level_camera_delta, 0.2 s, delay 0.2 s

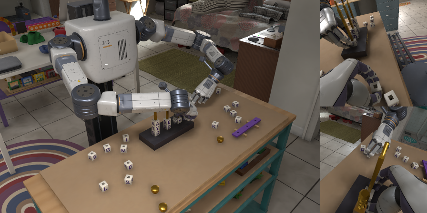R 74 698 1008, -27 92 29, 72 -1 69, 31, tips 15 24 124, 24 70 125, 6 70 125, -10 41 64, -22 40 58. L 157 727 1199, -35 91 22, 54 0 84, 19, tips 15 -30 124, 23 -64 125, 6 -64 125, -10 -40 59, -21 -40 54. Base. Camera 1564, -1 53 85, 100 1 0

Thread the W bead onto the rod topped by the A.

R505484451500511500504t500498500i500502500m500502500r500499501l501500501 L496453468500503500485t502479493i499511497m500510496r500498497l500498497 B500500500
